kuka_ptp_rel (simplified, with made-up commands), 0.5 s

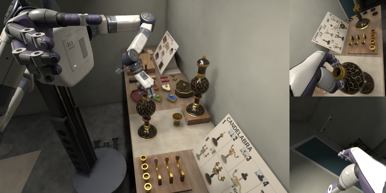R joints 66 69 -16 128 21 -99 136, 492 -451 802, 100 -1 2, -1 -100 0, 96, tips 15 -12 123, 21 106 124, 4 106 125, -13 107 122, -28 104 102. L joints 85 39 -109 131 35 -67 82, 427 56 281, 0 1 -100, -91 42 0, 35, tips 15 -22 124, 24 -73 125, 6 -72 125, -10 -40 62, -21 -40 56. Torso joints 886. Base. Camera 665 -672 884, -25 75 -62, 96 28 -5

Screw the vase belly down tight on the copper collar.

R: PTP_REL {A1 0.22, A2 -0.01, A3 0.04, A4 0.01, A5 0.11, A6 -0.13, A7 -0.13}
L: PTP_REL {A1 18.61, A2 -2.04, A3 -19.70, A4 -10.07, A5 39.85, A6 39.77, A7 -62.52}
L: GRIP(20.1)
L: SET_ring({ring_x 0.1, ring_y -0.5, ring_z -3.1})
L: SET_little({little_x -0.5, little_y -0.3, little_z -2.7})
